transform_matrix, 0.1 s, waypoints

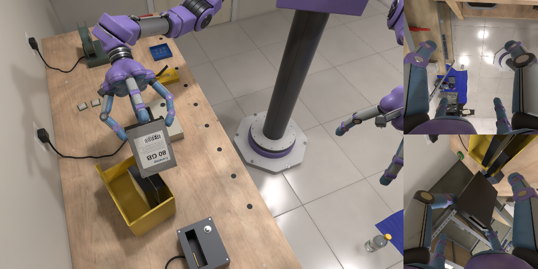R 871 -474 1202, 74 50 -46, -56 83 0, 95, tips 0 -56 178, 116 0 177, 1 58 179, -116 0 177. L 780 132 1177, 0 2 -100, -15 -99 -2, 195, tips 0 110 179, 110 0 179, 0 -110 179, -110 0 179. Camera 1273 -240 1787, -57 -12 -81, -20 98 -1
right matrix: -0.378 -0.561 0.737 0.871 -0.257 0.828 0.499 -0.474 -0.890 -0.001 -0.457 1.202; gripper: 0.095; thumb: 0.000 -0.056 0.178; index: 0.116 0.000 0.177; middle: 0.001 0.058 0.179; ring: -0.116 0.000 0.177
left matrix: 0.988 -0.153 0.001 0.780 -0.153 -0.988 0.017 0.132 -0.002 -0.017 -1.000 1.177; gripper: 0.195; thumb: 0.000 0.110 0.179; index: 0.110 0.000 0.179; middle: 0.000 -0.110 0.179; ring: -0.110 0.000 0.179

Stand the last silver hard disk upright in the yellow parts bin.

right matrix: -0.355 -0.474 0.806 0.872 -0.190 0.880 0.434 -0.525 -0.915 0.001 -0.403 1.202; gripper: 0.081; thumb: 0.000 -0.036 0.172; middle: -0.002 0.026 0.169; ring: -0.116 0.000 0.176
left matrix: 0.986 -0.168 0.000 0.779 -0.168 -0.986 0.023 0.132 -0.004 -0.023 -1.000 1.177
